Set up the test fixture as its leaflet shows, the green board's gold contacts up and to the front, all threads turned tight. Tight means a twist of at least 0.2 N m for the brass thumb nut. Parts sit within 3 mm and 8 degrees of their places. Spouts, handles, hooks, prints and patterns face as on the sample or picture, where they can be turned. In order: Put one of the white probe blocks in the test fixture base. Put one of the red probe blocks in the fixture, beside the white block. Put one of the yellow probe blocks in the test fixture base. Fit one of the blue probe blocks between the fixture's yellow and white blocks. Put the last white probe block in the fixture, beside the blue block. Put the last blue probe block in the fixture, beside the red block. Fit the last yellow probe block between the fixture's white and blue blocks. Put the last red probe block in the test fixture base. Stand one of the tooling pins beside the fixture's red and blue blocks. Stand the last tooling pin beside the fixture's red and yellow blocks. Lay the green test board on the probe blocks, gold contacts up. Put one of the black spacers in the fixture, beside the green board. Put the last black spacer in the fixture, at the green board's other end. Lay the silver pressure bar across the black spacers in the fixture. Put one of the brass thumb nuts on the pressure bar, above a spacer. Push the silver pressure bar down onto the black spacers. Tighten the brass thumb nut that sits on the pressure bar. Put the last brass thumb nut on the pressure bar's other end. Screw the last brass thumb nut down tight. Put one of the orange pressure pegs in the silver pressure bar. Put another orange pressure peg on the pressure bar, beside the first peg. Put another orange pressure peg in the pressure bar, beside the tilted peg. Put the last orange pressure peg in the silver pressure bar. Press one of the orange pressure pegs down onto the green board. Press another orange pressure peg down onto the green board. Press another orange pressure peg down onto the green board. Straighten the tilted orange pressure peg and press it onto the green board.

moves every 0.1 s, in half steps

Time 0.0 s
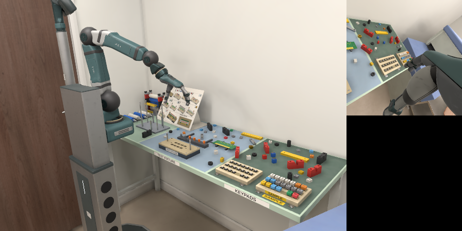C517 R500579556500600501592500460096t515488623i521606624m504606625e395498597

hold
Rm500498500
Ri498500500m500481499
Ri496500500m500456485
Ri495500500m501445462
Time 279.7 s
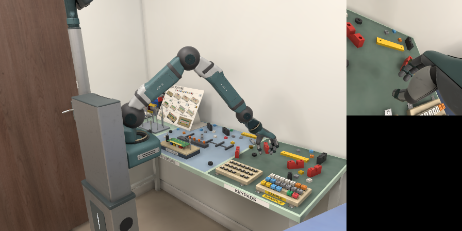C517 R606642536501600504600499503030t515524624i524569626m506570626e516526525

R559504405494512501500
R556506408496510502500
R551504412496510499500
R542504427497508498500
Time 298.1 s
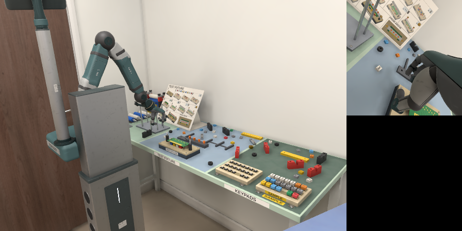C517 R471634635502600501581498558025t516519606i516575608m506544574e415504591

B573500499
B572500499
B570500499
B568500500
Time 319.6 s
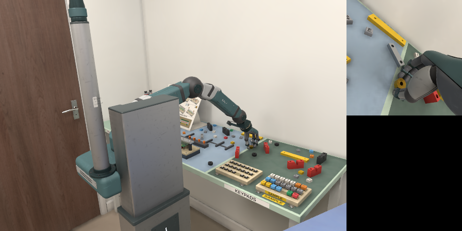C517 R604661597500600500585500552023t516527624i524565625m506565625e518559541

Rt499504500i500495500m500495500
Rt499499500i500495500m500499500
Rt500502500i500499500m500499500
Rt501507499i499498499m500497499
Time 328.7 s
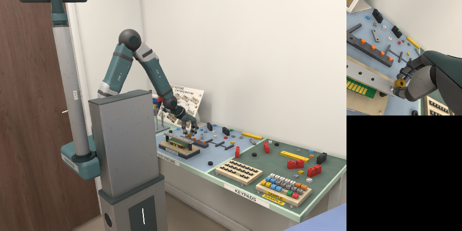C517 R516633586502600501587498550018t516529625i525561626m506563626e453505547

hold
hold
R500504500498498499500
R498510499497494498500
R498518499496494499500
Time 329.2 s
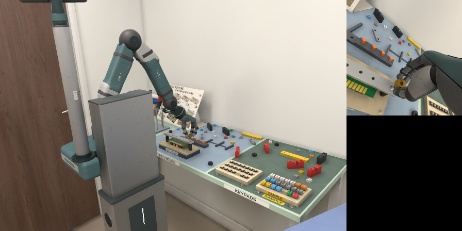C517 R516634586502600500586498551018t516529625i525561626m506563626e454505547

R498522499
R500522500
R500520500
R500518500
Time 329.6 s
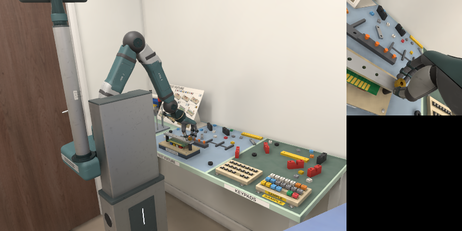C517 R515639586502600498585499552018t516529625i525561626m506563626e458507549

R500516500
R500510500
hold
Rt500510497i499496498
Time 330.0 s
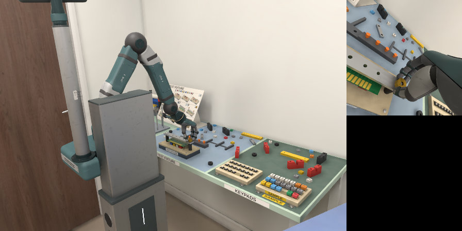C517 R516640586503600499585498552017t516529625i524561626m506562625e459508550

R500504500500500500500t500511497i499495498m500494498
Rt500512497
R500496500
R500486500
R500476500
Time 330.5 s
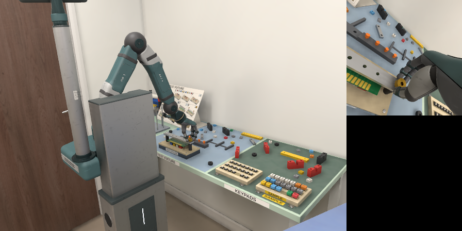C517 R516639586503600499585498552017t515529624i524560625m506562625e458508549

R498470499
R500472500
R500478500
R500486500
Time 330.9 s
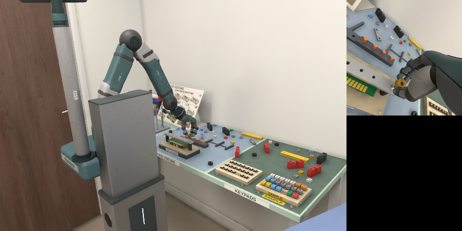C517 R516634586503600499585498552017t515529624i524560625m506563626e454505547

hold
hold
hold
R499502502497494498500
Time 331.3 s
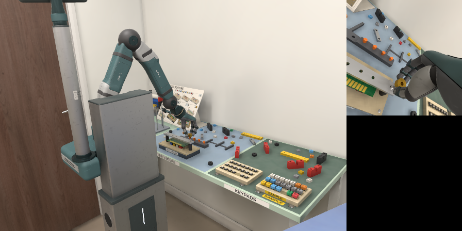C517 R516633586503600499585498552017t515529624i524560625m506563626e453505546

R499506502494490498500
R501514503494490498500
R501522503494490498500
R499524502
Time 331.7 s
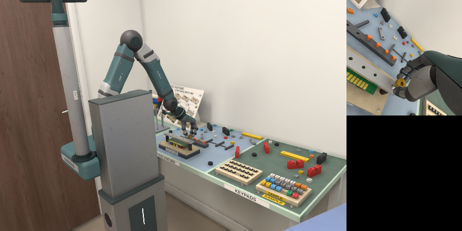C517 R516636586505600494581500558017t515529624i524560625m506563626e455506548

R497524501
R500522500
R500520500
R500512500
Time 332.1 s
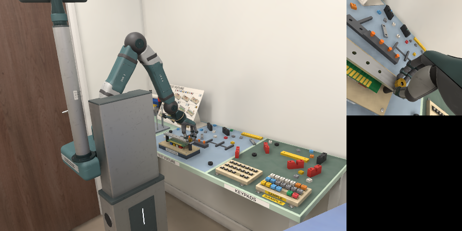C517 R516640587505600494581500559017t515529624i524560625m506562625e459508550

hold
hold
R498496499
R498488499
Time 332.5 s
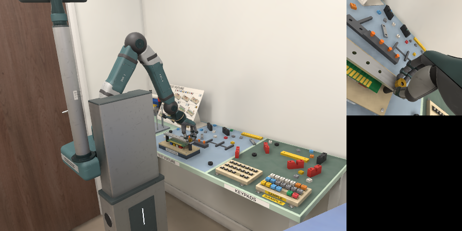C517 R515640586505600494581500559017t515529624i524560625m506562626e458508550

R500478500
R500470500t502512497
R500470500
R500476500
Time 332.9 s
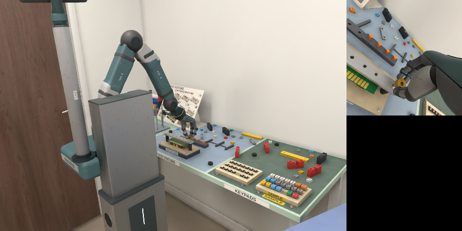C517 R515635586505600494581500559017t516529624i524560625m506562626e454506548

hold
R500496500t500508498i499497500m500495499
hold
Ri499496499m500495498
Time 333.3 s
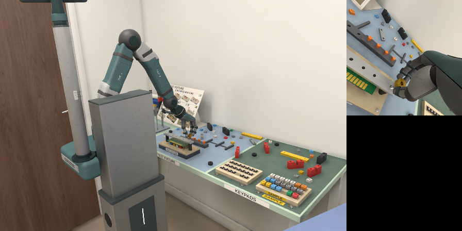C517 R515633586505600494581500559018t516529624i524561626m506563626e453505547

hold
R501508498501502498500
R501518498504502498500
R501522498
